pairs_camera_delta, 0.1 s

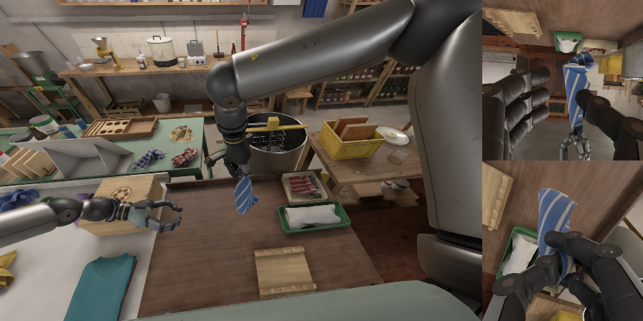R -4 38 536, 8 64 77, -63 -56 54, 0, tips 0 -2 143, 23 -8 142, 0 12 150, -23 -6 143. L -235 200 586, 91 21 36, -10 -72 69, 26, tips 0 22 145, 23 -21 147, 0 -21 147, -23 -21 147. Base. Camera 778, 0 -69 -73

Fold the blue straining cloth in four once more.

R: position x=+0 y=+0 z=+0 rotation rx=+0.0 ry=-2.0 rz=-2.2 thumb thumb_x=+0 thumb_y=+13 thumb_z=-7 index index_x=+0 index_y=+0 index_z=+0 middle middle_x=+0 middle_y=-18 middle_z=-8 ring ring_x=+0 ring_y=-1 ring_z=-1 | L: position x=+5 y=-3 z=+0 grip=-5 thumb thumb_x=+0 thumb_y=-2 thumb_z=+0 index index_x=+0 index_y=+1 index_z=+0 middle middle_x=+0 middle_y=+1 middle_z=+0 ring ring_x=+0 ring_y=+1 ring_z=+0 | base forward=+0 left=+0 turn_left=+0.0
